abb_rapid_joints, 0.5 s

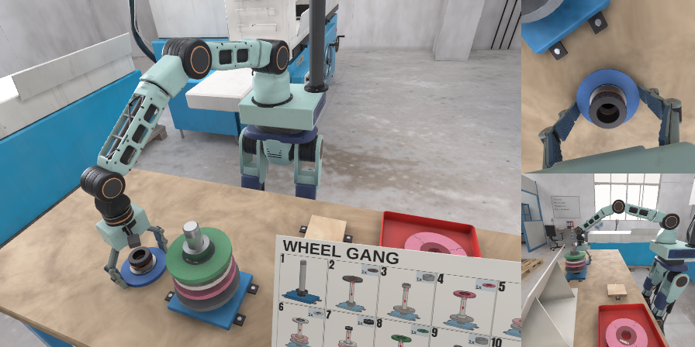R joints 13 69 0 55 -1 55 92, 668 -150 9, 0 -1 -100, 97 -26 0, 119. Torso joints 440. Base. Camera 1015 385 662, -73 -34 -59, -36 93 -9
MoveAbsJ [13.1,69.4,0.1,55.3,-0.7,55.4,92.5], vmax, fine, tool0;
g_MoveTo 118.6;
Set_torso [440.1];
Set_base [0.0,0.0,0.0];

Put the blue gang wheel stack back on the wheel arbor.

MoveAbsJ [13.3,68.1,0.6,56.5,-1.3,55.3,89.8], vmax, fine, tool0;
g_MoveTo 108.7;
